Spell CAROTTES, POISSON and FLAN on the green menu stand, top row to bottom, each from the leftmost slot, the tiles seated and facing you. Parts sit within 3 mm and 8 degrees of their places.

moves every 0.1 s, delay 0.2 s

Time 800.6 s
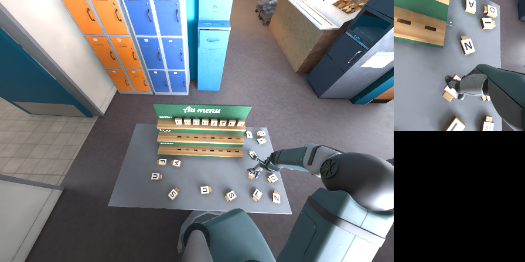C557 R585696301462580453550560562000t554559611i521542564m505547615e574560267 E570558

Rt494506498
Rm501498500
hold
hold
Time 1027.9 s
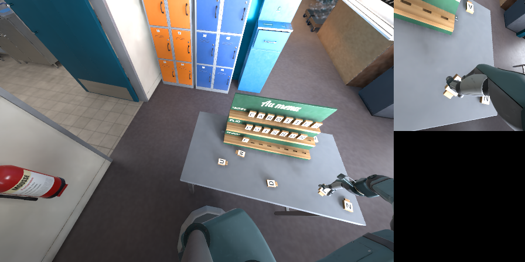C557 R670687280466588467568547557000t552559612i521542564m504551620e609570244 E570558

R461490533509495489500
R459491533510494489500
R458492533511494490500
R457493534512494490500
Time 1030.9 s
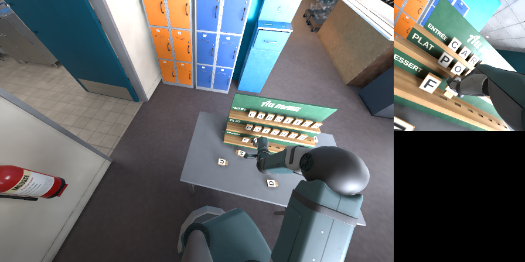C557 R596683350508591541543459580000t552559612i521542564m504551620e570565273 E570558

R505507506
R505505505
R504505503
R504504503
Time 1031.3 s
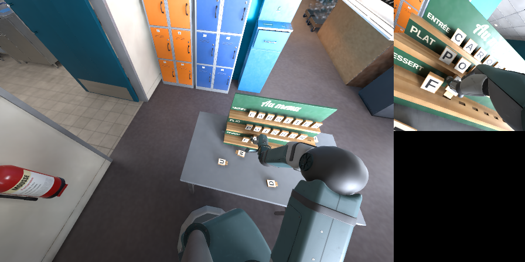C557 R597686353504594534546469583000t552559612i521542564m504551620e571567274 E570558

R503504502
R503503502500500500500
R502502502
R502501502501500499500
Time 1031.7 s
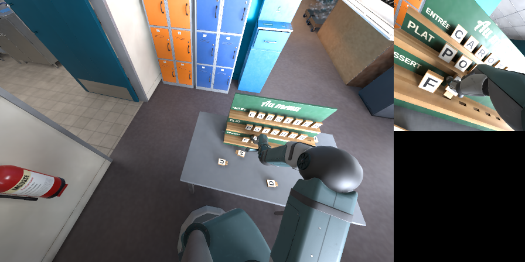C557 R598688354504594533546469583000t552559612i521542564m504551620e572569275 E570558

R501501499504500498500
R501502497507500496500
R499503496510499494500
R498504496511498493500
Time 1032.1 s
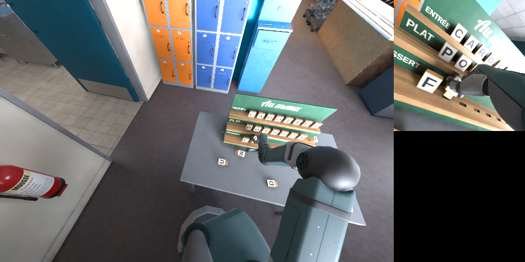C557 R599688354506593537546465582000t552559612i521542564m504551619e572571276 E570558

R499503497508499495500
hold
hold
hold
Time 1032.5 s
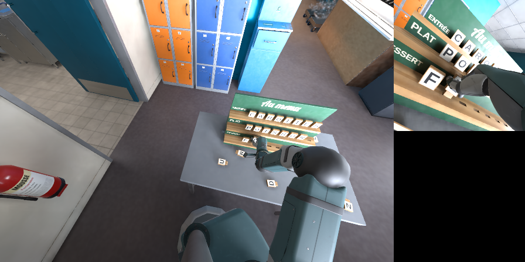C557 R599689353512587548541452577000t552559612i521542564m504550619e573574278 E570558

R499502498504499496500
R497504496508498492500
R497506495509498491500
R498506496507498492500
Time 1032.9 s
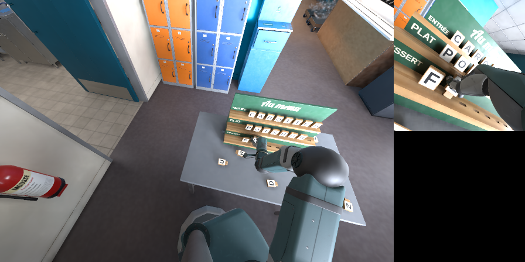C557 R599690353515585551539447576000t552559612i521542564m504550619e573577279 E570558

R498505498505499494500
R499504499503499496500
R500503499
hold
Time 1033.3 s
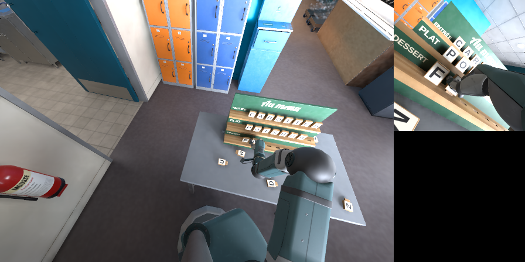C557 R598692352522577559531437571000t552559611i521542564m504551620e574583281 E570558

hold
Rt506490503m500498500
Rt505489504m501497500
Rt502489505
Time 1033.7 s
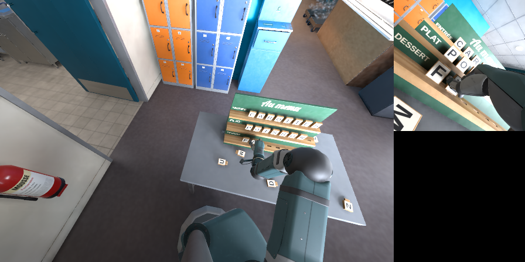C557 R598692352523577559530436571000t553559611i521542564m504551620e574583281 E570558

Rt503489504m500499501
Rt502491502m499501501
Rm499502502
Rt503496499m500503502
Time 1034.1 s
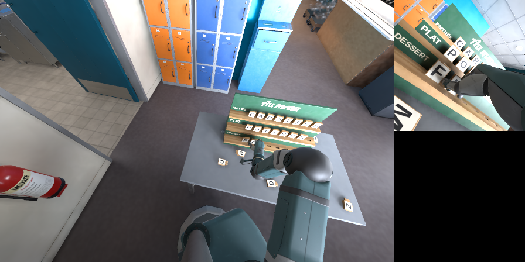C557 R598692352523577559530436571000t557545617i521542564m505548620e574583281 E570558

Rt505496499
Rt505496498
hold
Rt504496499
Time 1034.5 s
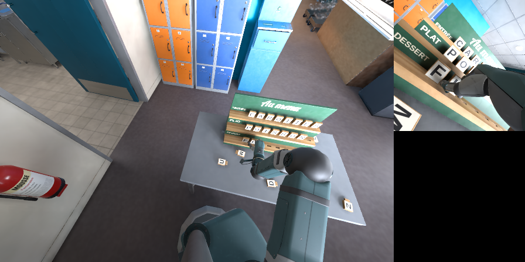C557 R598692352523577559531436571000t557542617i521542564m504551622e574583281 E570558

Rt503496500
R499500498t503495500
R501497490500502504500
R505494481499505510500t501500499
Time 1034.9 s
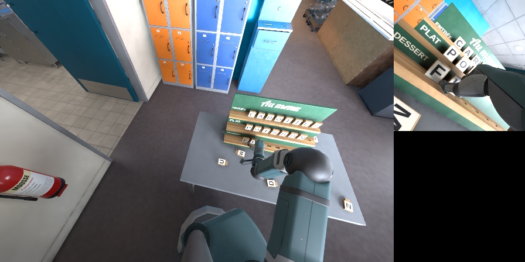C557 R598692352523577559531436571000t558541616i521542564m504551622e574583281 E570558

R513493477498509519500t496506500m500500501
R521494477497514526500t494507501m500501501
R525494479497517529500t494506501
R525495481497519530500
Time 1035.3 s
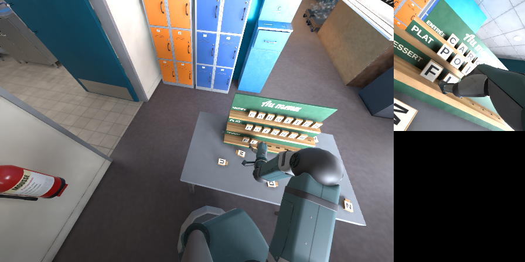C557 R601690344513582556549445568000t558541616i521542564m504552623e577576276 E570558

R524496482498520531500t498501500
R522496482498521530500
R520495482498522529500
R519494483498523529500t500501500
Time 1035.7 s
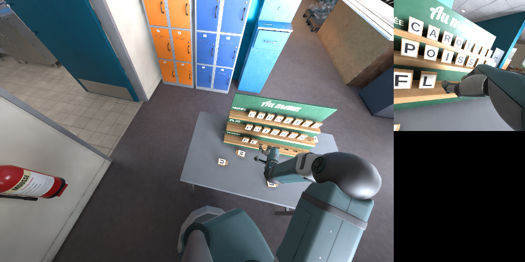C557 R610688337491584554583477551000t553545617i521542564m504552623e581567269 E570558

R517494483498525528500
R514493484498525527500
R512491485498526526500
R510489486498527525500
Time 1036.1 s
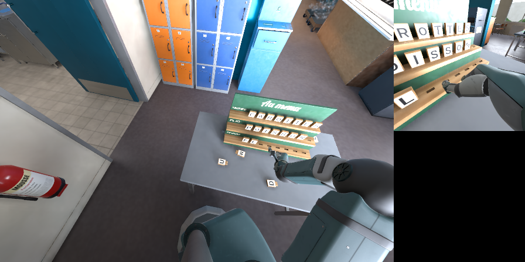C557 R616686330476578558597516519000t553546617i521542564m504552623e582560263 E570558

R509488487497527524500
R508486488496528523500
R507484491495529522500
R506482492495529520500
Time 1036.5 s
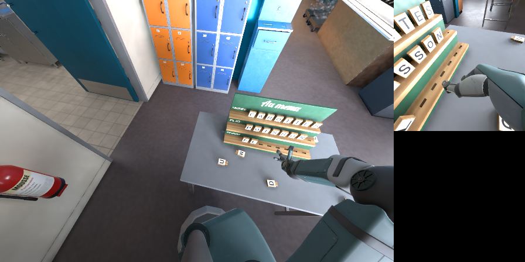C557 R619681325474570566585549481000t553546617i521542564m504552623e581554258 E570558

R505480495494529519500
R505480496493530518500
R506479499492530516500
R506479501491530514500
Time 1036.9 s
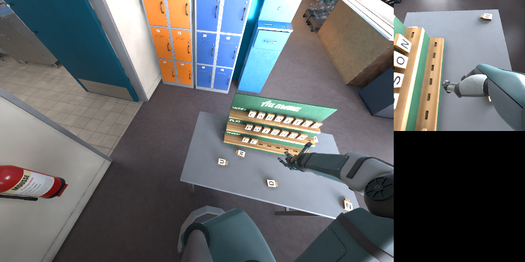C557 R622673322483569570552567447000t553546617i521542564m504552623e579550254 E570558

R506480503491528512500
R506484504491526510500
R506491504492521507500
R505497504494515505500
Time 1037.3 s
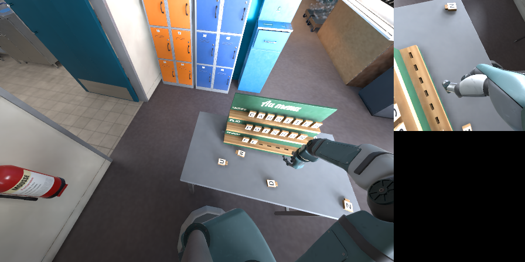C557 R625665322498575566511565425000t553546617i521542564m504552623e579550255 E570558

R502499503497508502500
R500500501
hold
hold
